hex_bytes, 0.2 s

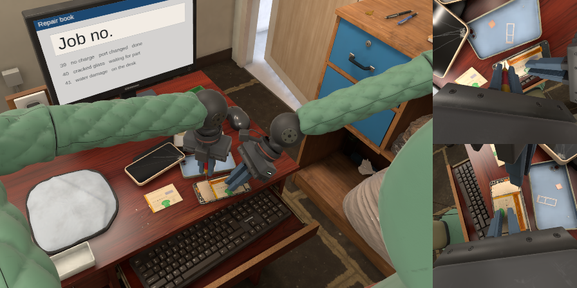R 72 803 647, -63 74 -24, -36 0 93, 13. L 5 767 664, 0 100 1, 95 0 -33, 13. Base. Camera 824, 3 71 70, 100 -4 0

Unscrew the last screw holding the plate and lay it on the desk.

800800800800800800E1B8057F77E57EE803800FFF800800800
